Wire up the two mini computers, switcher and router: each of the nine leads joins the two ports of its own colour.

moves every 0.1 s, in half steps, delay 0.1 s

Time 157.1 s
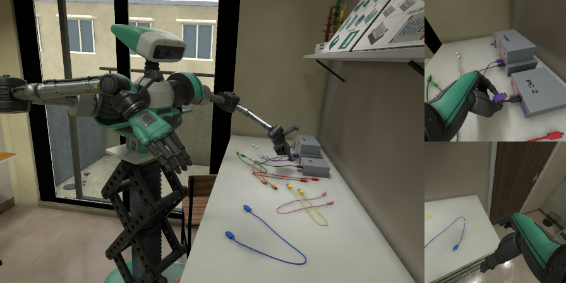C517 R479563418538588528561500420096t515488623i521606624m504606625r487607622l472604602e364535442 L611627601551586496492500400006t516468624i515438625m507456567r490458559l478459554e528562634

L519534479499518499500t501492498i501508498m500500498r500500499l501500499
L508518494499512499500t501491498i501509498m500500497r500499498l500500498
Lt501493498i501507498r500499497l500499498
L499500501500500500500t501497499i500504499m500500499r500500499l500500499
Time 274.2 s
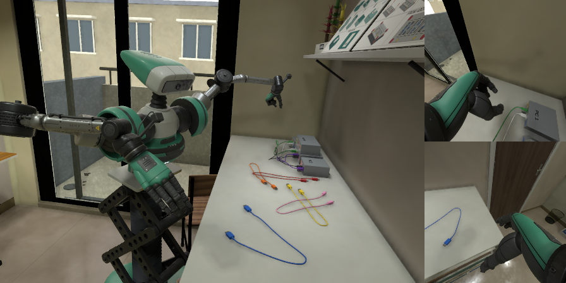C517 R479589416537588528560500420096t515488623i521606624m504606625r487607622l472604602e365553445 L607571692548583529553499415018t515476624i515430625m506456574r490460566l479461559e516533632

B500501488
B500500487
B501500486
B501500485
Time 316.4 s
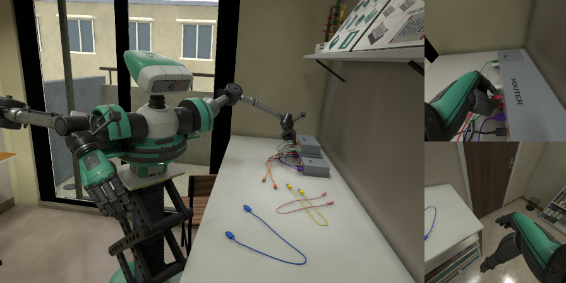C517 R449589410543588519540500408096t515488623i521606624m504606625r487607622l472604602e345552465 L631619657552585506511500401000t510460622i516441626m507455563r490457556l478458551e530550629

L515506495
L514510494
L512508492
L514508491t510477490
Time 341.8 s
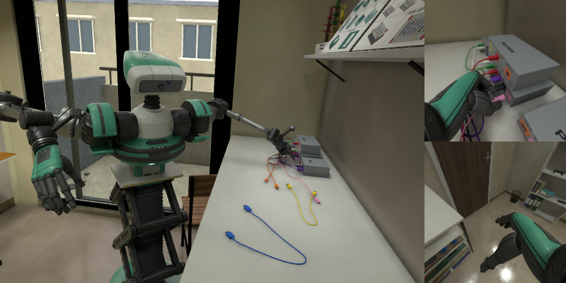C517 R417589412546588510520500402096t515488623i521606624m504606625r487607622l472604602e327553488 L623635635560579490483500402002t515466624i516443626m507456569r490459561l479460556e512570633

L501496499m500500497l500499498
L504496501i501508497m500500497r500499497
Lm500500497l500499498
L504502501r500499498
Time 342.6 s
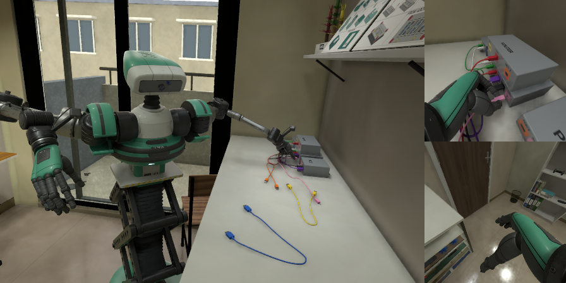C517 R417589412546588510520500402096t515488623i521606624m504606625r487607622l472604602e327553488 L623635634560579490483500402001t515466624i516444625m507455564r490457557l478458551e512570633

Lt503484494i503517493m500500499
Lt503483494
hold
L504500498t504480492i504520491
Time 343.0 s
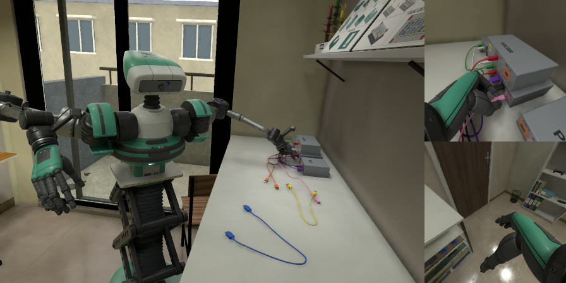C517 R417589412546588510520500402096t515488623i521606624m504606625r487607622l472604602e327553488 L623635634560579490483500402001t515465624i516444625m507455563r490457556l478458551e512570633

L507500498t505472488i506528486
L510500495500498500500t505470487i506529485
L511502491500494500500
L511504491500490500500
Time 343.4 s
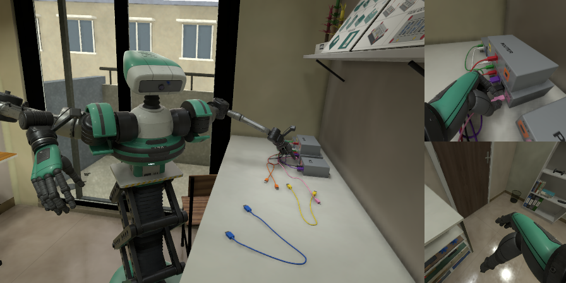C517 R417589412546588510520500402096t515488623i521606624m504606625r487607622l472604602e327553488 L624635634560579490483501401000t515465624i516445625m507455563r490457556l478458551e513570633

L511504488500488500500
L514504485500486500500
L516506485499488499500
L519506485499490499500
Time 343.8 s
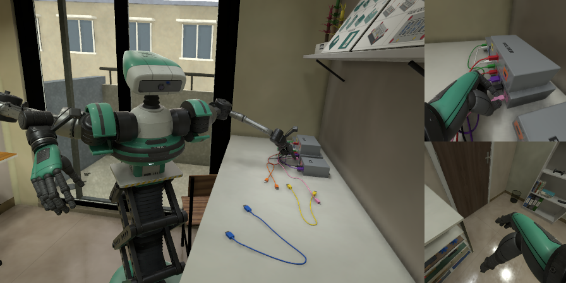C517 R417589412546588510520500402096t515488623i521606624m504606625r487607622l472604602e327553488 L625635634561579496493501400000t514464624i516444626m507455563r490457556l478458551e517571632

L521510484500494500500
L522512485
L522510485t506473488i506531484r499499499
L522506488497502500500
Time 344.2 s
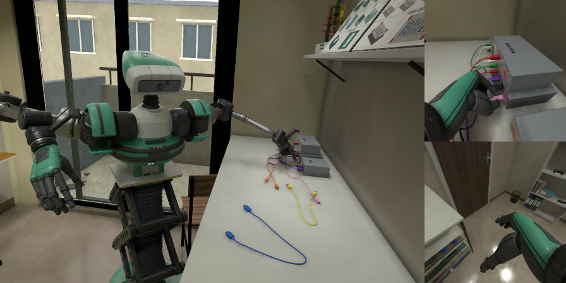C517 R416589412546588510520500402096t515488623i521606624m504606625r487607622l472604602e327553488 L625635633561579501499501400000t512462623i516443626m507455563r490457556l478458551e520572630

hold
hold
hold
hold
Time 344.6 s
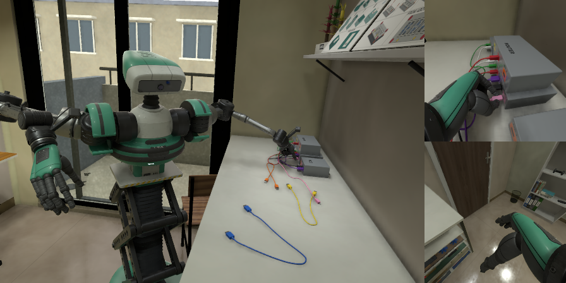C517 R417589412546588509520500402096t515488623i521606624m504606625r487607622l472604602e327553488 L626635633561579500500501400000t510462623i516442626m507455563r489457556l478458551e521572630

hold
L518506489
L518504489
L518504489
L514504488
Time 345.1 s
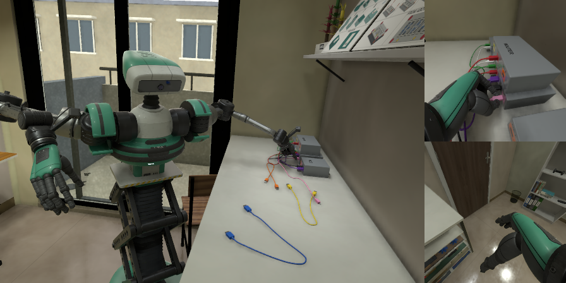C517 R417589412546588509520500402096t515488623i521606624m504606625r487607622l472604602e327553488 L627635633561579500499501400000t510462623i516442626m507455563r489457556l478458551e521572630

L514504485
L515508487
L515510490e508510497
L517508488
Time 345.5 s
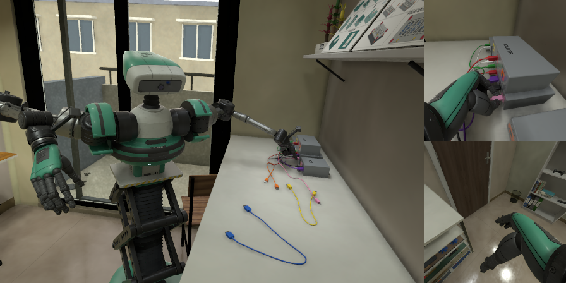C517 R417589412546588509520500402096t515488623i521606624m504606625r487607622l472604602e327553488 L627635633561579500499501400000t510462623i516442626m507455563r489457556l478458551e521572630

hold
L515508487
hold
hold
L507504495499510499500t505487495i503517493
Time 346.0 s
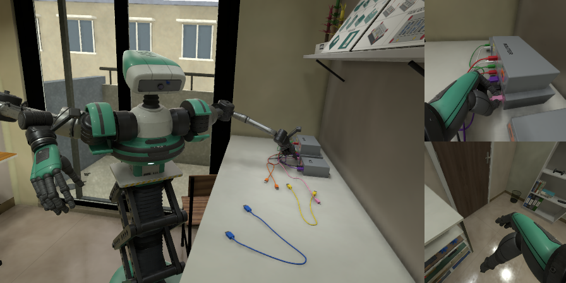C517 R417589412546588510520500402096t515488623i521606624m504606625r487607622l472604602e327552488 L627635633561579500499501400000t510461623i516442626m507455563r489457556l478458551e521572630

L500500503499516499500t501500500i500501500
L500500503500516500500t500501500i500499500
L501500501500514500500t499501500i499499500
L500500500500510500500t500501500i500499500
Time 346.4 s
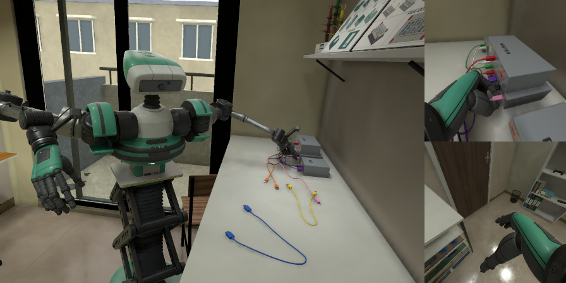C517 R417589412546588509519500402096t515488623i521606624m504606625r487607622l472604602e327552488 L627634633561579494490501401001t510464623i516440627m507455563r489457556l478458551e518571631

L497498500500506500500t500502500i500499500
L496486502500506500500t500504500i500497499
L490470502t500502500e476494508
L475442504500502500500t501501500m500500502r500501502l500500501e461486513
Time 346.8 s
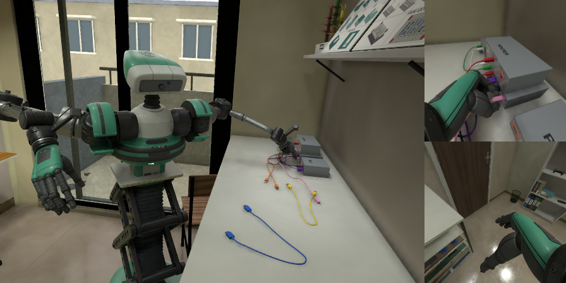C517 R417589412546588509520500402096t515488623i521606624m504606625r487607622l472604602e327552488 L626632633561579491485500401005t509467623i516438626m507455563r489457556l478458551e516570632

L463422501499502501500t503501501m500503504r500502506l501502505e450474513
L459438476499506507500t504502501i499501500m500500505r500501504l500501503e462472509
L461470442503510514500t504505501i500498500m500502505r501503504l501502505e485478502
L471494416505514518500t503505501i500497500m499500507r500502504l501501504e506482497
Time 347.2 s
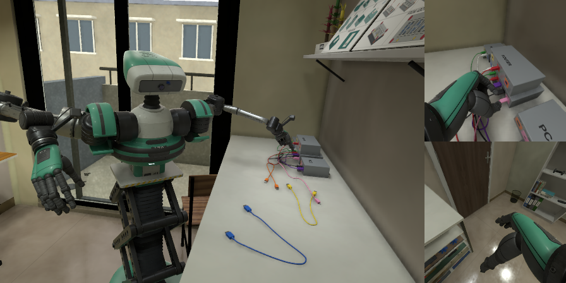C517 R417589412546588509520500402096t515488623i521606624m504606625r487607622l472604602e327552488 L618619630558581489482500402007t513468624i515436626m507456567r490458561l478460555e507566635

L482508402505518521500r500501505l501501503e525486491
L485512396505518521500l500500502e536490487
L483510397504518520500m500499502e540492486
L485508399505520518500e545496484
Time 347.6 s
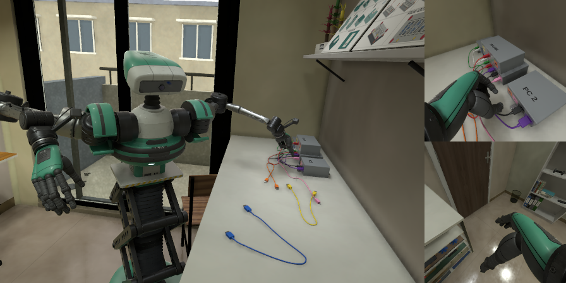C517 R417589412546588510520500402096t515488623i521606624m504606625r487607622l472604602e327553488 L613621609544589487470500405013t515473625i516433626m506457573r490460566l478461559e511563633

L486510397506520517500e546498483
L486510397505520513500l501500500e550504478
L486510397505522510500e547508478
L487508396503526506500
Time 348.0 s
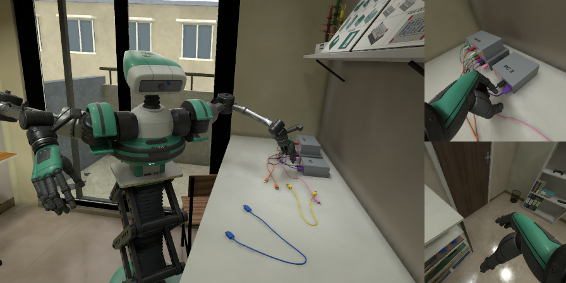C517 R417589412546588509520500402096t515488623i521606624m504606625r487607622l472604602e327552488 L610623587531594485456500410013t515473625i516433626m506456574r490460566l479461559e521562629

L489510397502528504500
L493510398499532501500
L500510400497534497500e537514475
L508510403496536496500e535516477
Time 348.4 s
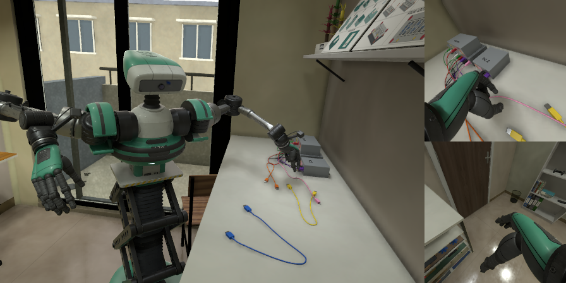C517 R417589412546588510520500402096t515488623i521606624m504606625r487607622l472604602e327552488 L608625564525595479437500422013t515473625i516433626m506456574r490460566l479461559e531564624

L513508406494538495500e532514478
L518506413493536493500
L522508420490536493500
L524506424490536493500
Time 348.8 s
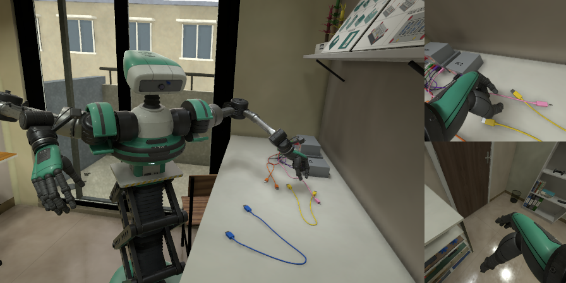C517 R417589412546588510520500402096t515488623i521606624m504606625r487607622l472604602e327552488 L611627544522593469419500442013t515473625i516433626m506456574r490460566l479461559e538567618

L526508431487536493500
L527506435486534492500
L525504444486532492500
L516502465490520496500
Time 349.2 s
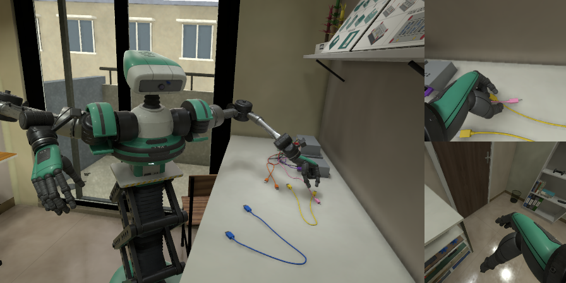C517 R417589412546588510520500402096t515488623i521606624m504606625r487607622l472604602e327552488 L616629528516588456406500465013t515473625i516433626m506456574r490460566l479461559e543568614

hold
hold
hold
hold
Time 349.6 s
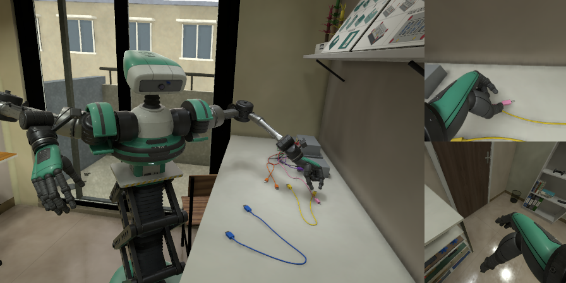C517 R417589412546588510520500402096t515488623i521606624m504606625r487607622l472604602e327552488 L617629525514587452404500471013t515473625i516433626m506456574r490460566l479461559e544568612

hold
L501502501
hold
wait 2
L503518491500504500500t500497499i500503499
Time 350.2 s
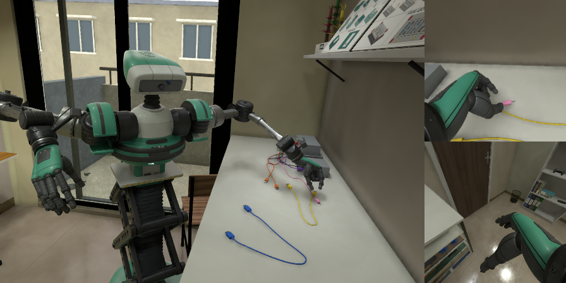C517 R417589412546588510520500402096t515488623i521606624m504606625r487607622l472604602e327552488 L617629525515587452404500471013t515473625i516433626m506456574r490460566l479461559e544568612

L505538483500508500500t501492498i501508498m500500499r500500499l500500499
L506542481500510500500t500498500i500502500m500501500r500499500l500500501
L506534484500510500500t500493499i500506499m500500499r500500499l500500499
L504528490500510500500t501487496i501512496m500500497r500500497l500500497
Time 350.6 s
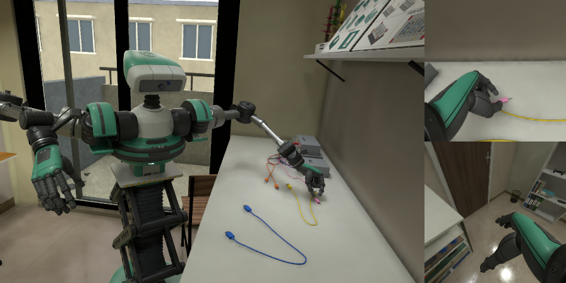C517 R417589412546588510520500402096t515488623i521606624m504606625r487607622l472604602e327552488 L618636522511587451403500476006t515468624i516437625m506457574r490460566l479461559e546569610

L501522490500510500500t499502501i499498501m500500501r500500501l501500500
L503514491i499493502m500500502r500500502l500500502
L501512493500502500500t499510503i498490503l500500502
Lt500505501
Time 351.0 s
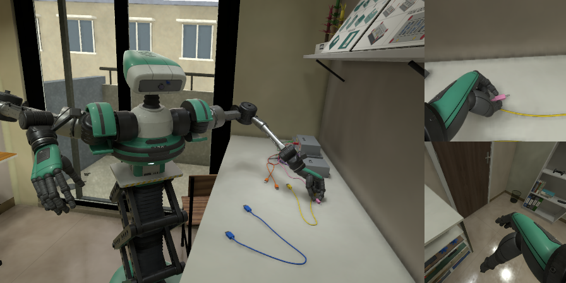C517 R417589412546588509520500402096t515488623i521606624m504606625r487607622l472604602e327552488 L619641520509587451402500482006t515468624i515438625m506457574r490460566l479461559e548570608

Li500499500
L499504499
Lt499503500
Lt499498500i500503500
L500502500t499496500i500505500
L500500500
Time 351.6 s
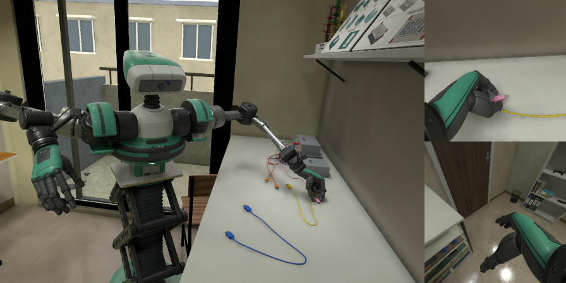C517 R417589412546588510520500402096t515488623i521606624m504606625r487607622l472604602e327552488 L619641520509587451402500482007t515469624i515437625m506456575r490460566l478461560e548571607

Lt500498499
Lt500494498i501506498m500500498r500500499l500500499
Lt501489497i502510497m500500497r500500497l501500497
Lt500492498i501507498m500500497
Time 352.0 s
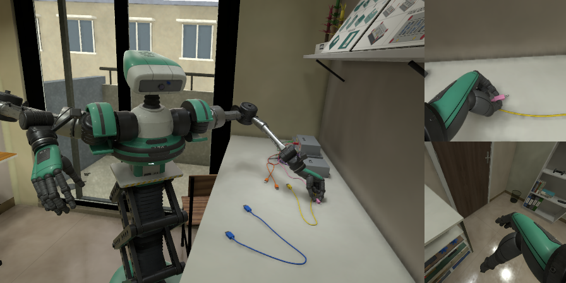C517 R417589412546588510520500402096t515488623i521606624m504606625r487607622l472604602e327552488 L619641520509587451402500482002t516466624i516442625m506456574r490460566l478461559e548571607

Lt500496499i501503499m500500497r500500497l501499497
Lm500500497r500500497
Lm500500497r500500497l500500498
Li500505499m500500497r500499498l500500498
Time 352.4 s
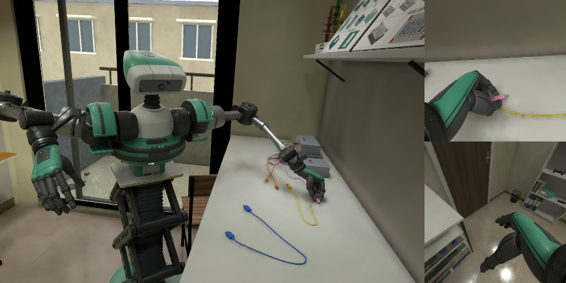C517 R417589412546588510520500402096t515488623i521606624m504606625r487607622l472604602e327552488 L619641520509587451402500482001t516465624i516442625m506456570r490460562l479460556e548571607

L500492500
L499480504500498500500
L497454524500488500500e482496522
L493432546500476500500e470490535
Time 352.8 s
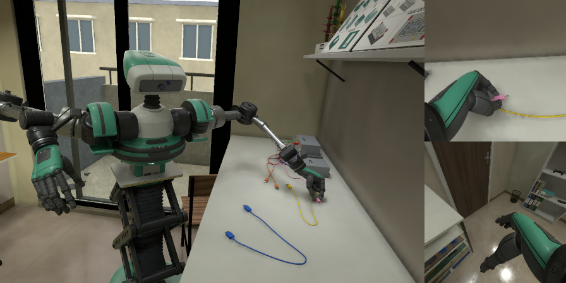C517 R417589412546588510520500402096t515488623i521606624m504606625r487607622l472604602e327552488 L619639520509587451402500481001t515465624i516442626m506456567r490459560l479460554e548570608

L491422560500470500500r500499499e465486538
L490424564500468500500t501494499i501506498m500500499l500499499e465486535
L491432568500468500500t501493498i501507497m500499498r500499498e466490531
L494442571500466500500t501491497i501508497m500500497r499499498l500499498e466492531
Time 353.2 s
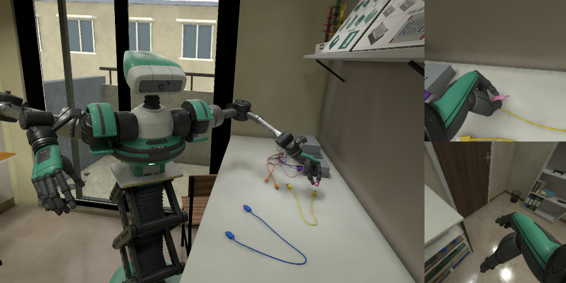C517 R417589412546588510520500402096t515488623i521606624m504606625r487607622l472604602e327553488 L618626530518587453407500464001t515465624i516442625m506456567r490459560l479460554e540568616

L493462575501464501500t501490497i502508497m500500497r499499498e470492524
L493480578501464501500t501490497i502510497m500500498r500499498e470494524
L492492580500464500500
L493498581500464500500t501492497i501508497
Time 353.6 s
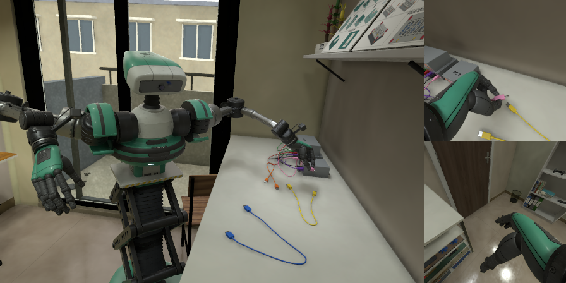C517 R417589412546588510520500402096t515488623i521606624m504606625r487607622l472604602e327553488 L616615548530587461421500439000t516464624i517442625m507456563r490457557l478459552e533566622

L495504582501466501500t501493498l500499499
L496502584500466500500t500494498i500506498e471494517
L495504585500464500500t501496499i500503499m500500501r500500501l500500501e472496515
L495504585500464500500m500500502r500501502l501501502e476500514
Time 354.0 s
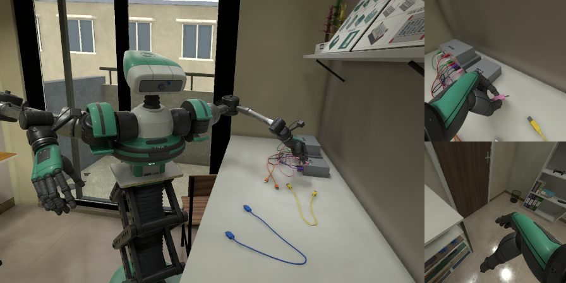C517 R417589412546588510520500402096t515488623i521606624m504606625r487607622l472604602e327552488 L615615566540586469439500421001t516465624i516442625m507455563r490457556l478458551e527564626

L495504588501464501500i501505499e478498512
L496506589501464501500i500505499m500500502l501501501e479496511
L496512589500464500500e481496509
L498512591500466500500e482496508
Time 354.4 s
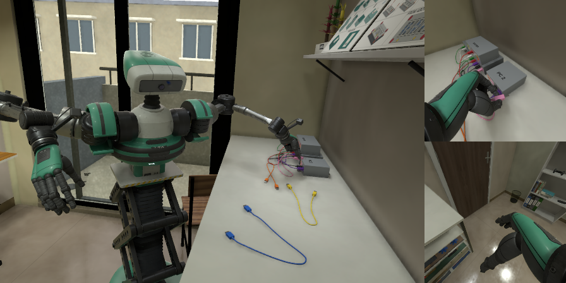C517 R417589412546588510520500402096t515488623i521606624m504606625r487607622l472604602e327552488 L614616586546587481463500407001t516465624i516442625m507456565r490458558l479459553e521564629

L501520591500468500500e486498506
L505534583500474500500e492502503
L512558558500484497500e503508500
L514578529501492496500e521514492
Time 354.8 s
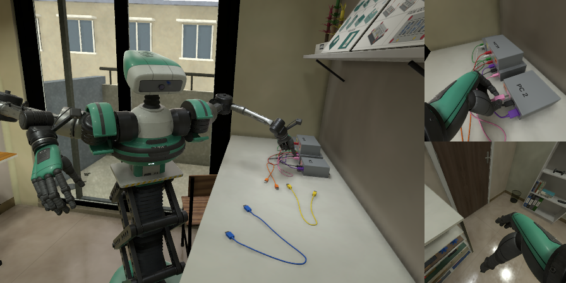C517 R417589412546588510520500402096t515488623i521606624m504606625r487607622l472604602e327552488 L615621606550586492485500401001t516465624i516442626m507456566r490458558l479459553e518563631

L513564509t500495499i501505498r500500501l500500501
L508538500t500494498i501507497r499500500l500499500
L504516498500500500500t500492498m500500498r499500499l500499499
Lt500496499i500504499m500500499
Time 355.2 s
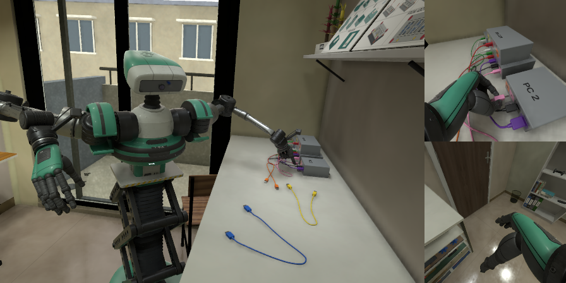C517 R417589412546588509520500402096t515488623i521606624m504606625r487607622l472604602e327552488 L617634610552585494488500401001t516465624i516442625m507456566r490458559l479459553e522565629

Lt501496499
Lm500500501r500500501l501501501
hold
hold
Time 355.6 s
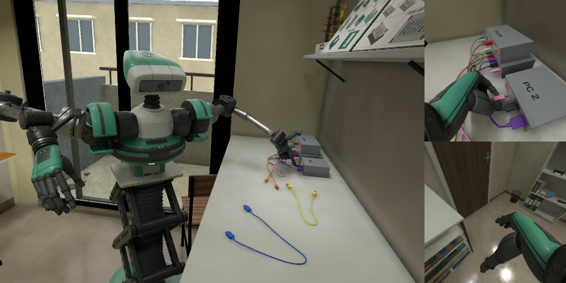C517 R417589412546588510520500402096t515488623i521606624m504606625r487607622l472604602e327552488 L617634609552585494488500401001t516465624i516442625m507455565r490458558l478459553e522566629

L499498499
hold
hold
hold
L503504500498494490500t500495499
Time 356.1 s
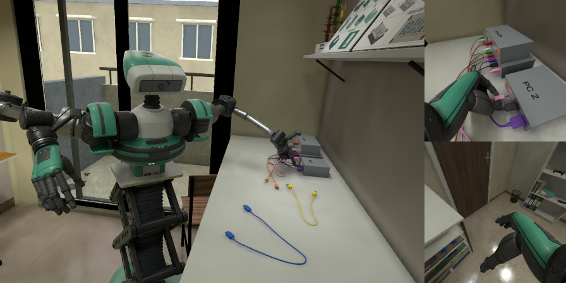C517 R417589412546588510520500402096t515488623i521606624m504606625r487607622l472604602e327552488 L617634609552585494488500401001t516465624i516442625m507455566r490458559l479459553e522565629

L504506498496490480500i501506498
L504504498
L506500500
L506500500
